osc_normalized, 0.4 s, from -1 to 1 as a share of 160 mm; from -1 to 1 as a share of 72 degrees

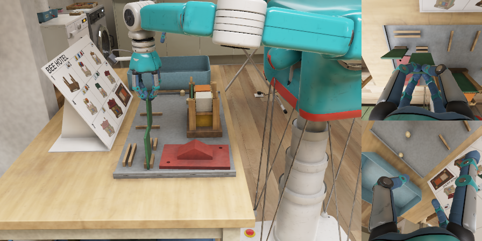R 531 -247 245, 1 0 -100, 99 -12 1, 68, tips 0 -41 123, 94 0 111, 0 41 123, -96 0 108. L 546 117 174, 0 1 -100, 61 -79 0, 5, tips 0 9 122, 10 0 122, 0 -9 122, -9 0 123. Base. Camera 514 966 515, -6 -89 -45, -100 9 -4

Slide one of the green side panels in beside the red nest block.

[0.000, 0.000, 0.000, 0.000, 0.000, 0.000, -0.09, 0.000, 0.000, 0.000, 0.000, 0.000, 0.000, 0.000, 0.000, 0.000, 0.000, 0.000, 0.000, 0.008, 0.000, 0.465, 0.000, 0.000, 0.000, 1.00, 0.000, 0.000, 0.000, 0.000, 0.000, 0.000, 0.000, 0.000, 0.000, 0.000, 0.000, 0.000, 0.000, 0.000, 0.000]
